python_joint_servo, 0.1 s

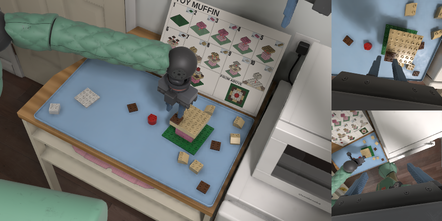R joints 3 137 29 94 143 -109 53, 519 -429 581, 0 0 -100, -48 -88 0, 110. L joints 113 13 -98 104 110 -82 61, 624 -169 128, 0 0 -100, -46 -89 0, 32. Torso joints 448. Camera -105 -216 1079, 60 6 -79, 17 -98 5
right.servo_j([0.057, 2.385, 0.504, 1.647, 2.488, -1.896, 0.934])
right.gripper.move(0.110)
left.servo_j([1.964, 0.229, -1.715, 1.824, 1.925, -1.433, 1.070])
left.gripper.move(0.032)
torso.move(0.448)

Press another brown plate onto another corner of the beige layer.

right.servo_j([0.056, 2.387, 0.505, 1.644, 2.489, -1.897, 0.933])
left.servo_j([1.958, 0.273, -1.715, 1.835, 1.917, -1.446, 0.944])
torso.move(0.447)
